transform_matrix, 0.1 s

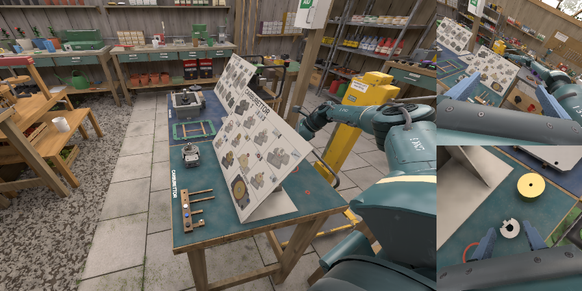R 508 -605 47, 44 32 -84, 61 -80 1, 54. L 414 144 436, 2 -99 -16, -97 -5 22, 110. Base. Camera 105 -42 513, 69 -39 -61, -49 -87 0
right matrix: 0.663 0.606 0.440 0.508 0.512 -0.795 0.324 -0.605 0.546 0.011 -0.838 0.047; gripper: 0.054
left matrix: 0.222 -0.975 0.020 0.414 -0.148 -0.054 -0.988 0.144 0.964 0.216 -0.156 0.436; gripper: 0.110
base: 0.000 0.000 0.000

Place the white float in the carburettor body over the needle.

right matrix: 0.663 0.606 0.440 0.509 0.512 -0.796 0.324 -0.605 0.547 0.011 -0.837 0.047
